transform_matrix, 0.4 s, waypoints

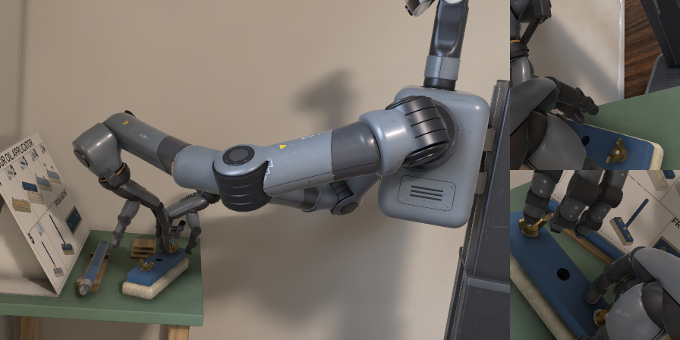R 565 -3 65, -1 1 -100, 94 33 -1, 22, tips 17 20 123, 26 73 124, 6 44 75, -13 40 67. L 592 138 118, -1 0 -100, 65 76 -1, 96, tips 17 11 122, 29 -101 125, 6 -102 124, -18 -102 121. Base. Camera 93 1247 527, 23 -95 -19, -96 -26 11
right matrix: -0.331 0.944 -0.009 0.565 0.944 0.331 0.006 -0.003 0.009 -0.006 -1.000 0.065; gripper: 0.022; thumb: 0.017 0.020 0.123; index: 0.026 0.073 0.124; middle: 0.006 0.044 0.075; ring: -0.013 0.040 0.067
left matrix: -0.760 0.650 -0.009 0.592 0.650 0.760 -0.002 0.138 0.005 -0.007 -1.000 0.118; gripper: 0.096; thumb: 0.017 0.011 0.122; index: 0.029 -0.101 0.125; middle: 0.006 -0.102 0.124; ring: -0.018 -0.102 0.121
base: 0.000 0.000 0.000

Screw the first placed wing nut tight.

right matrix: -0.331 0.943 -0.035 0.563 0.944 0.330 -0.012 -0.004 0.000 -0.038 -0.999 0.054; gripper: 0.023; index: 0.026 0.076 0.126; middle: 0.006 0.044 0.074; ring: -0.013 0.041 0.066
left matrix: -0.952 0.307 -0.008 0.613 0.307 0.952 -0.003 0.129 0.007 -0.005 -1.000 0.111; gripper: 0.057; thumb: 0.017 -0.009 0.124; index: 0.027 -0.079 0.125; middle: 0.006 -0.081 0.125; ring: -0.016 -0.083 0.121
base: 0.000 0.000 0.001
